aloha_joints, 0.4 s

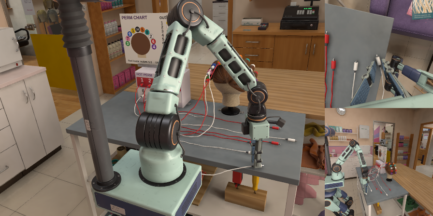R joints -6 35 -49 127 45 35 -13, 341 -234 33, 2 -5 -100, -89 -45 1, 22. Torso joints 317. Base. Camera -581 -360 702, 79 44 -43, 45 -89 -8
[-0.112, 0.604, -0.860, 2.219, 0.793, 0.603, -0.228, 0.16, 0.317, 0.000, 0.000, 0.000]

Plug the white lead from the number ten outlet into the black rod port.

[-0.092, 0.623, -0.836, 2.214, 0.811, 0.595, -0.240, 0.16, 0.317, 0.000, 0.000, 0.000]
